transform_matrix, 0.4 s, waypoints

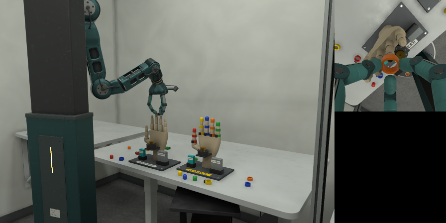R 342 -227 266, -1 0 -100, -100 8 1, 23, tips 0 -22 152, 19 11 152, -13 7 150. Base. Camera -947 -744 459, 93 34 -14, 34 -94 0
matrix: -0.078 -0.997 -0.006 0.342 -0.997 0.078 -0.004 -0.227 0.004 0.006 -1.000 0.266; gripper: 0.023; thumb: 0.000 -0.022 0.152; index: 0.019 0.011 0.152; middle: -0.013 0.007 0.150
base: 0.000 0.000 0.000

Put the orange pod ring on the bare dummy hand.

matrix: -0.076 -0.997 -0.007 0.342 -0.997 0.076 -0.005 -0.227 0.005 0.006 -1.000 0.238; gripper: 0.008; thumb: 0.000 -0.017 0.150; index: 0.012 0.008 0.149; middle: -0.013 0.008 0.149
base: 0.000 0.000 0.001
